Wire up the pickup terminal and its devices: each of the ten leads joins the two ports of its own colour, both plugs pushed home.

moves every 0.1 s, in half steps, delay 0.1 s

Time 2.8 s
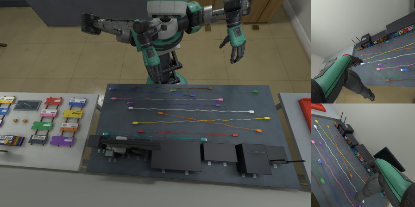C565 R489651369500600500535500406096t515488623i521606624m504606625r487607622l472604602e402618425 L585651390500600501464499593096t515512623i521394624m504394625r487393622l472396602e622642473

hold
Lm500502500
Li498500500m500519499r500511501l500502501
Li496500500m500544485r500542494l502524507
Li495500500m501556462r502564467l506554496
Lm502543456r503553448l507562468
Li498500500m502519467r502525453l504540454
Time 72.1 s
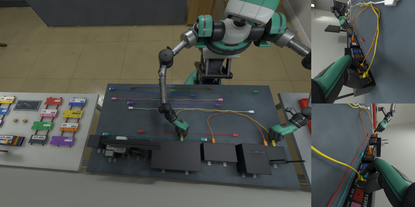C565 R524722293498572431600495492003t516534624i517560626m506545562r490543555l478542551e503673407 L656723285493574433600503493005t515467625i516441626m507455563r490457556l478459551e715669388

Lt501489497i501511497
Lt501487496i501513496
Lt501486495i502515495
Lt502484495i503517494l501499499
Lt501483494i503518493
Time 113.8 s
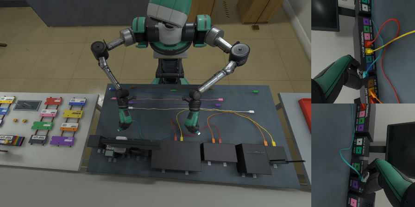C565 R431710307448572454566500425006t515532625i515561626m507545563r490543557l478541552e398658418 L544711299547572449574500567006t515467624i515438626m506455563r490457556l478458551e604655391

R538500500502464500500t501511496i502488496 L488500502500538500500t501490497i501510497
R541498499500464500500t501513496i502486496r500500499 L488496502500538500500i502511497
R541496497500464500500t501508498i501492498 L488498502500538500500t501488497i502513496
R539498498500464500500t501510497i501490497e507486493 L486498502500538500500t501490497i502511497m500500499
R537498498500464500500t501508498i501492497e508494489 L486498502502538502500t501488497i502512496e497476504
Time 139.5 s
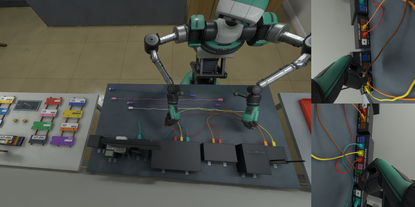C565 R505711311445572457562500421003t516534624i516559625m506545563r490543556l478542551e481658426 L626712305549572451571499571003t515465624i515440626m506455562r490457556l478458551e686640384

R594496481500460500500t501507498l501500500 L505498485500540500500e544522515
R594498481500460498500m500500501 L507498483500540500500e536512514
R593498479500462498500t501507498 L505496483500540500500e528504515
R591500478500462500500t501508497i502491497 L505498483500538500500e524508512
R595494479498460500500t501507498i501493498 L505498481500538500500e521512509
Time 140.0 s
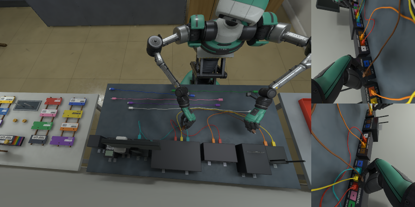C565 R530710305463572441585500447004t516533624i516560626m506545563r490543556l478542551e486655417 L626711300529572437591499541003t515465624i515440626m506455562r490457556l478458551e695644388

R593496479500462500500 L507500483500538500500e510504504
R582496481500466500500t501509498i501492498 L505496483500536502500e506500503
R574500484500468498500t501508498 L505494483500532502500e508520499
R567500485500470498500t501510498i502490497 L505498485500528500500t502484495i503518494e515548496
R567498485500472500500t501510497i502489496 L504498487500528500500t502483494i503519493
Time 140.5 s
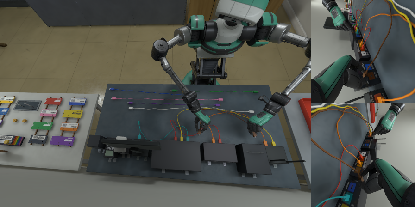C565 R552710299483572433597500476004t516533624i516560626m506545563r490543556l478542551e494654406 L626711295508572431599500512003t515465624i515440626m506455562r490457556l478458551e698646389

R563498486498474500500t501508498i501491497m500500499 L504500488498528500500t502482494
R548500492498480500500i501492497 L503500492498522500500i503518493
R529498495500486500500t501510497i501490497 L501498494500514500500
R512496498t501507498i501493498 Lt501486496i502515495
Rm500500501 Lt501491497i502510497
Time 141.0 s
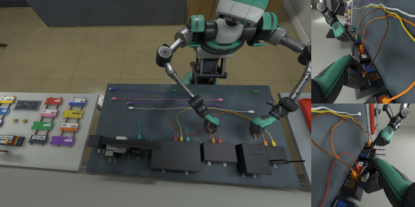C565 R564709296495572431600500493004t516533624i516559626m507545562r490543556l478542551e500659400 L626711292495572431600500494003t515465624i515440626m506455562r490457556l478458551e701659388

Rr500500501 Li502509498
Rl500500501 Lt501491497m500500501
Li501509497
Li501510497r500500501
hold
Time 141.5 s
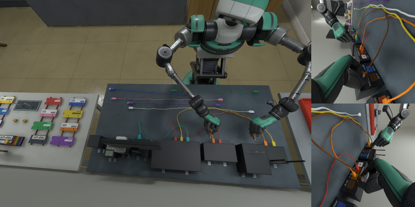C565 R565709296495572431600500494004t516533624i516560626m507545563r490543557l478542551e500660399 L626711292495572431600500494003t515465624i516439626m506455563r490457556l478458551e701659388

hold
R498500502 L500498502
hold
L500498502
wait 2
R498506500 L498508500
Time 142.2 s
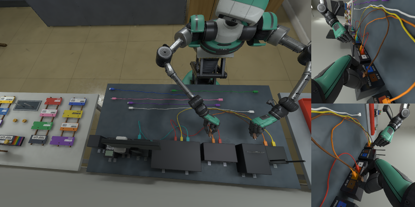C565 R564709296495572431600500493004t516533624i516560626m507545563r490543557l478542551e500660400 L626710292495572431600500494003t515465624i516439626m506455563r490457557l478458551e701659388

R496516497 L496516497500502500500
R495530495 L495530495
R495542493502500500500 L495540493502502500500
R493544491 L495544491
R493540491502500500500e510520491 L496540489e484518489
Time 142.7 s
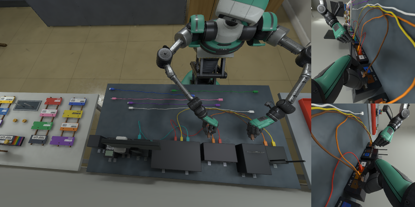C565 R563715295495572431600500493004t516533624i516560626m507545563r490543557l478542551e500663399 L625716291495573431600500493003t515465624i516439626m506455563r490457557l478458551e699663387

R494530489e512514490 L498528489
R498518489 L497516491500502498500
R499508492 L499508492
R499500494 L499502494
hold
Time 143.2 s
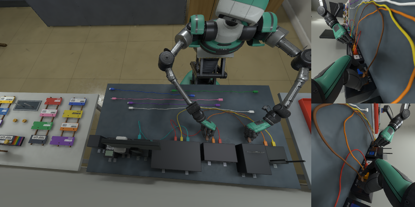C565 R562722293495573432600500493004t516533624i516560626m507545563r490543557l478542552e503667397 L624723289494573432600500491003t515465624i516439626m506455563r490457557l478458551e696667385

hold
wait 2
R500500500
L500498498
R500500498 L501498496500498500500
R501498496 L501498496
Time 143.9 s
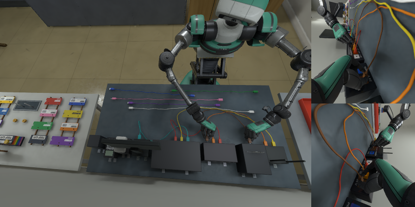C565 R562722292495573432600500493004t516533624i516560626m507545563r490543557l478542551e503667397 L624723288494573432600500491003t515465624i516439626m506455563r490457557l478458551e696667385

R501498494 L501498494
R501498494 L499500494
R499500494 L499500494
R499500494 L499500494
R499498494 L501498494
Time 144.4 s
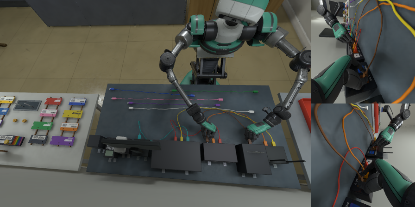C565 R562722291495573432600500494004t516533624i516560626m507545563r490543557l478542552e504668396 L624723286495573432600500492003t515465624i516439626m506455563r490457557l478458551e694667384

R499498494 L501500494t501491498i501511497
Rt499508498i501491497 Lt501489497i501513496r500500499
Rt499510497i501489496r500500499 Lt502487496i502514495
R499500496t500511496i502488495 Lt501485495i502516494
Rt500513495i502487495l501500499 Lt501484495i503517494m500500499
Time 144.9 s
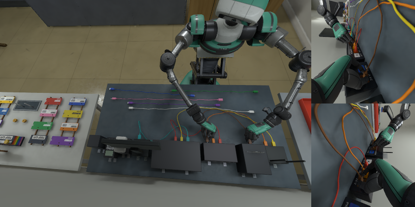C565 R562722290495573432600500494004t516533624i516559625m507545563r490543556l478542551e505668395 L624723286495573432600500492003t516465624i516440626m506455563r490457556l478458551e694668384

Rt500515495i502485495 Lt501482494i503519494
Rt500516495i502485495m500500499
R499500496t501519493i504481493 L501500496498500500500t501479492i504522491
R497502491500500502500t502528488i505472487l500500501 L501502492498500498500t502470486i506532484m500500501
R496502489499500504500t502529487i505471485 L504502488499500496500t503469485i507533483
